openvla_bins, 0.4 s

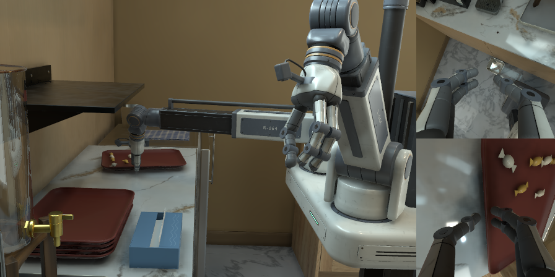R -287 106 1662, -13 76 63, -18 -64 74, 18, tips 0 -18 145, 12 17 147, -12 17 146. L 143 30 641, -26 95 -17, -41 5 91, 26, tips 0 23 146, 12 -21 146, -12 -20 147. Camera 537, 4 -97 -23

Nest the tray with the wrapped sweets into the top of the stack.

126 136 135 128 128 128 35 128 129 128 128 127 128 128 127 127 128 128 128 128 128 128 53 128 128 128 128 128 128 128 128 128
